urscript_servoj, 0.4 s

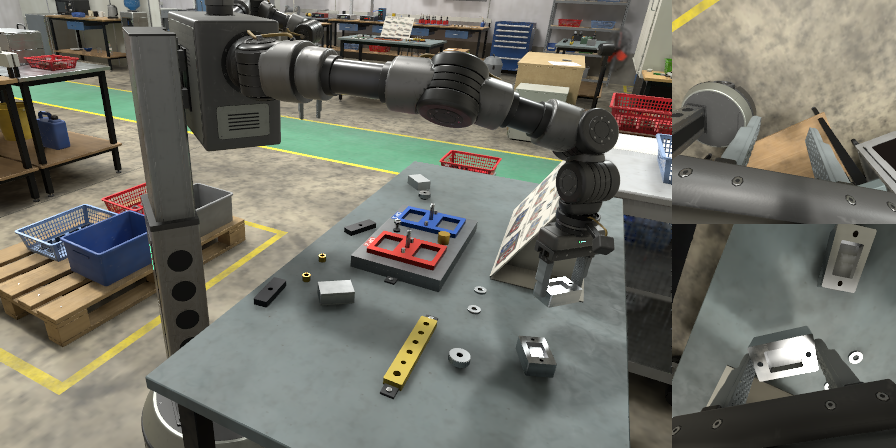R joints 96 58 -130 41 -67 28 -4, 481 -716 937, 0 0 -100, -99 14 0, 69. L joints 117 57 -129 111 -70 8 48, 460 430 1001, 0 0 -100, 100 -5 0, 55. Torso joints 790. Base. Camera -235 -1216 1422, 40 81 -44, 90 -43 3
servoj([1.6740, 1.0068, -2.2768, 0.7182, -1.1749, 0.4895, -0.0720]) # right
rq_move(94) # right
servoj([2.0421, 0.9942, -2.2565, 1.9364, -1.2220, 0.1354, 0.8312]) # left
rq_move(126) # left
set_torso([0.790])
set_base([0.000, 0.000, 0.0000])

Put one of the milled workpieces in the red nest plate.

servoj([1.9213, 1.0316, -2.3066, 0.7818, -1.3898, 0.4284, -0.1409]) # right
rq_move(117) # right
servoj([2.0432, 0.9973, -2.2569, 1.9386, -1.2221, 0.1342, 0.8304]) # left
set_base([0.000, 0.000, 0.0005])
